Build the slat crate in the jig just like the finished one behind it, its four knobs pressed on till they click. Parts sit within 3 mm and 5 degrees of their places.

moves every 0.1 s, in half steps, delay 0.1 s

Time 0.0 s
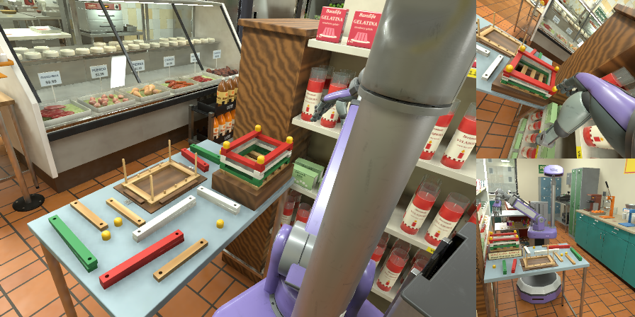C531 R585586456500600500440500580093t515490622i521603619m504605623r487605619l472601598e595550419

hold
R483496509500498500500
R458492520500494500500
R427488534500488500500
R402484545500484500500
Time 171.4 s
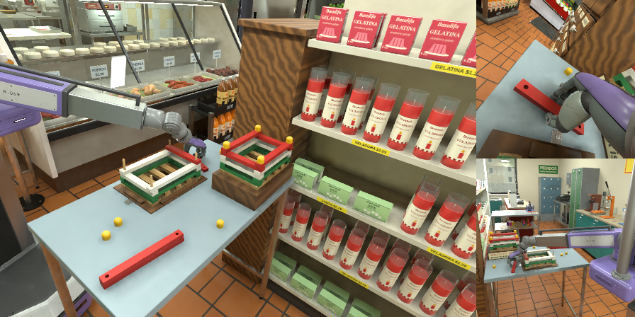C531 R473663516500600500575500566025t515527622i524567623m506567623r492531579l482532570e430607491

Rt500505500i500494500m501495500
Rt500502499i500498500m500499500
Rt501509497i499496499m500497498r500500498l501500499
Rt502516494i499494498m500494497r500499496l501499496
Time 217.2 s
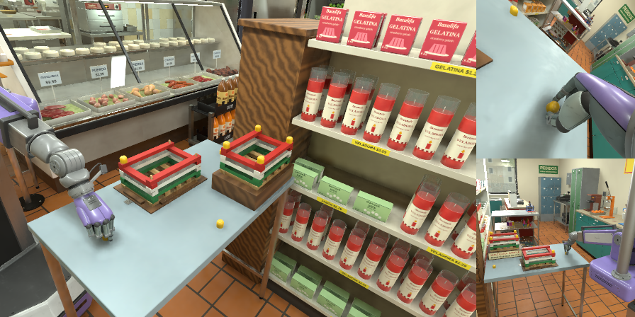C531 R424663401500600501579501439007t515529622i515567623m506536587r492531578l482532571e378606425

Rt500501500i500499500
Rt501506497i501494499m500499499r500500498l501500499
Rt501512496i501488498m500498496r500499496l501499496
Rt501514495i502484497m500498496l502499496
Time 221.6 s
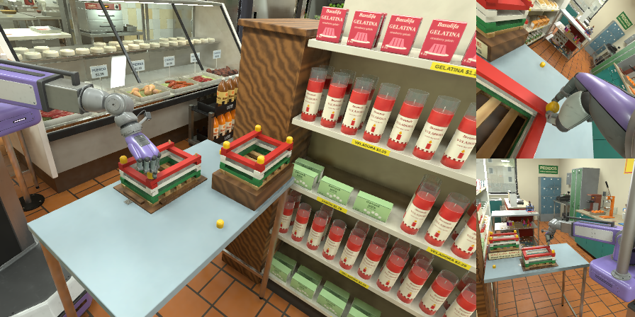C531 R448634440500600500579500439002t516531622i516563622m507533570r492529564l483531556e399582458

hold
hold
R499500497t502513496i501491498r500500499
Rt500504499i500497500
R498500499t500499500i500501500r499500500
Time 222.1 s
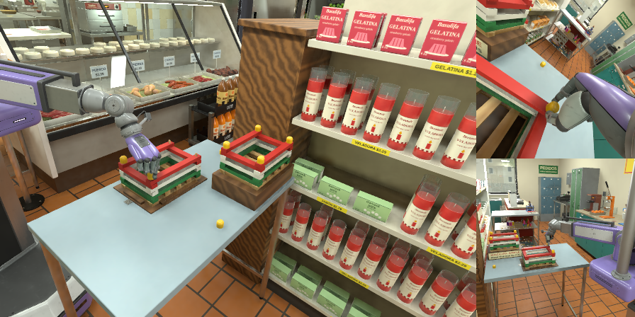C531 R448635440500600500579500439002t516530622i516563622m507533570r492529564l483531556e399583458

R497500498r499500500
Ri500501500r500501500
Rt500500499i500501500r500500499
R498498499t500497499i500503500r500500499
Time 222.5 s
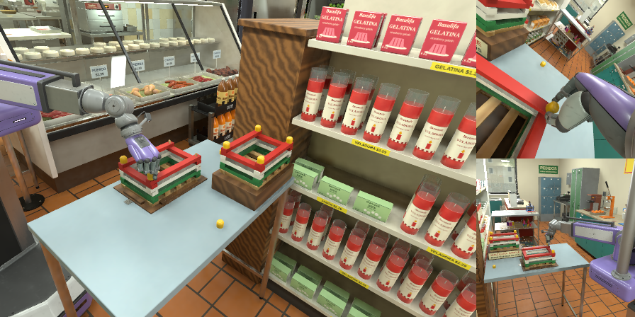C531 R448635440500600500579500439005t516528622i516564623m507533570r492529565l483531556e399583457

R498496499t499493500i499508501m500500504r500500503l500500504
R498482499t499493500i499508500m500501506r500499506l500500505
R499468497t499496500m500502511r500501509l500501510
R505458491503500499500t500499500m500501505l500501505
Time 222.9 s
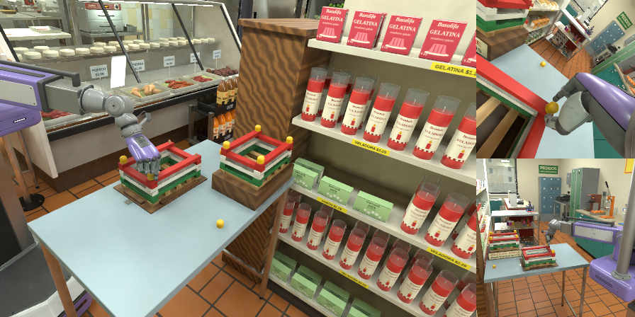C531 R448634440500600499579500439014t515523622i515571623m507533574r492529568l482531559e399582458

R512460486m500500507r500502505
R518476480m500501506r500501503l500500505
R519492479r499501503l500501506
R514506483
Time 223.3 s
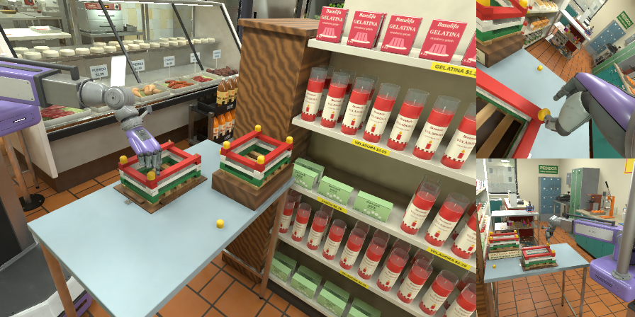C531 R450627438500600501579500439017t515522622i515573623m507534583r492530575l482531566e401577455

R508512491m499502502r500501501
R502514497
R499512497m500501501
R498510499
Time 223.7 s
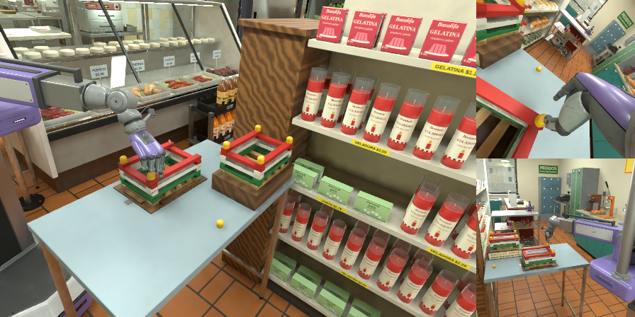C531 R453629436500600501579500439018t515522622i515573623m506536586r491532578l482532570e403579454

R498514499
R498518499
R499522497
Rt499500502
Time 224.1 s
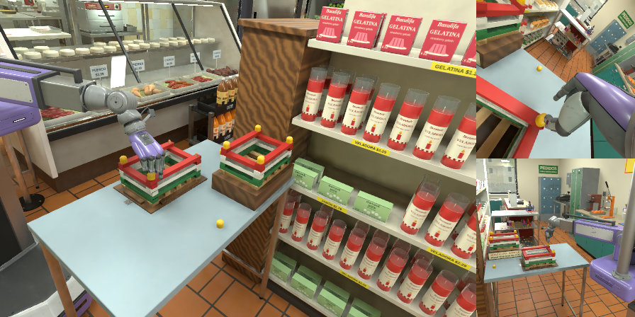C531 R452630436500600501579501439017t516522621i515573623m506536587r492532578l482532570e403579453

hold
hold
R499502497
R499486497t499499503
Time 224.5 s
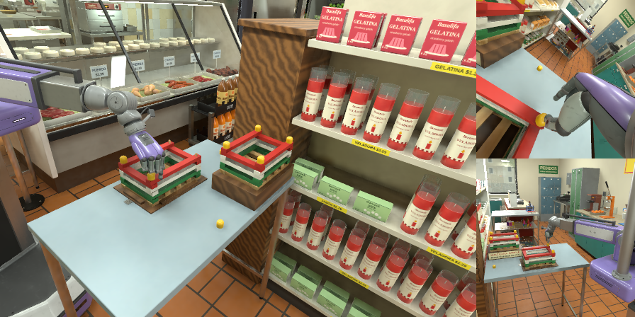C531 R452630436500600502579501439017t515523621i515573623m506536587r492532578l482532570e404579453

R499466497t499499502
R498452499
R497460498t500500499
hold
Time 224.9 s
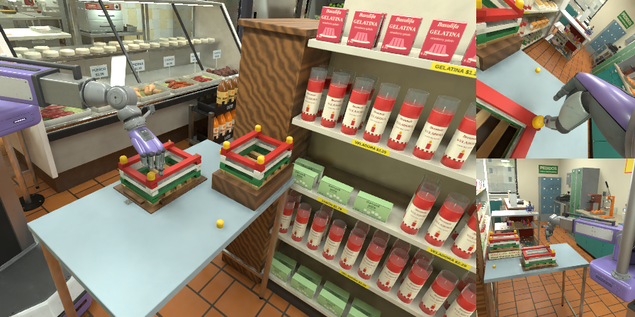C531 R453625436500600501579501438018t514522624i515573623m506536587r492532578l482532570e403575453

hold
hold
hold
B505504500
B513510500
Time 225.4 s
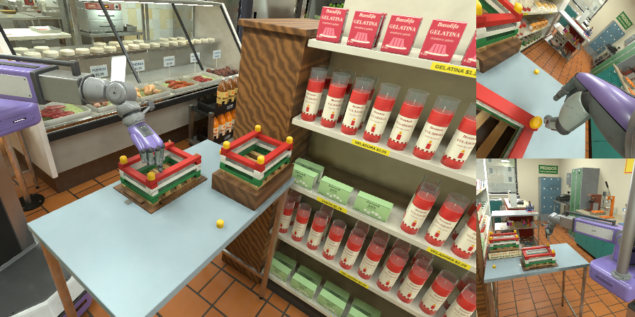C531 R452623436500600501579500439018t515522623i515573623m506536587r492532578l482532570e403573453

B518515500
B515512500
hold
hold
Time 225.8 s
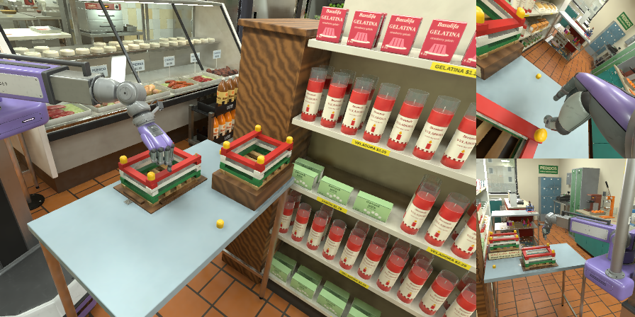C531 R460623438500600501579500439018t515522623i515573623m506536587r492532578l482532570e410573455

R492494498
hold
hold
hold
